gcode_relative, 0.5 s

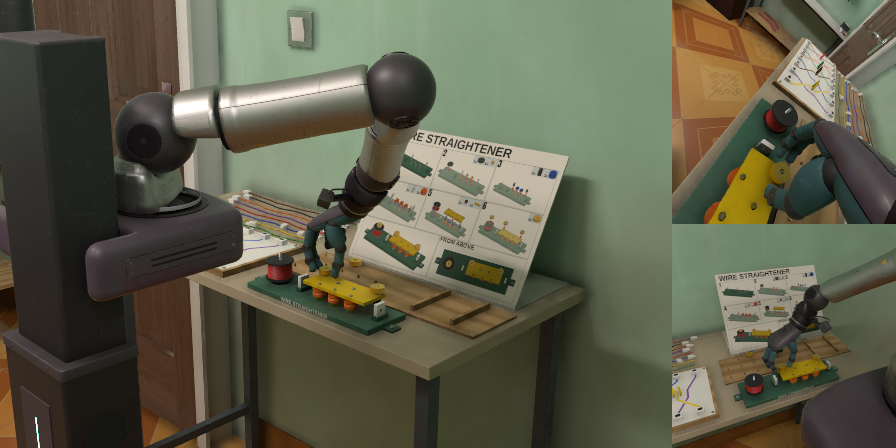R 460 66 53, 0 0 -100, 0 100 0, 37, tips 18 21 124, 24 72 125, 6 74 125, -10 42 59, -22 40 54. Base. Camera -634 -1068 632, 67 68 -30, 71 -70 0

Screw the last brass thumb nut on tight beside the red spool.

G91 G1 X5.2 Y2.5 Z14.5 A-0.3 B0.4 C11.0 S37.0
M100 (thumb) -1.2 0.5 0.1
M100 (middle) 0.2 -2.4 -0.1
M100 (ring) -0.6 0.8 3.1
M100 (little) -0.5 0.7 2.1
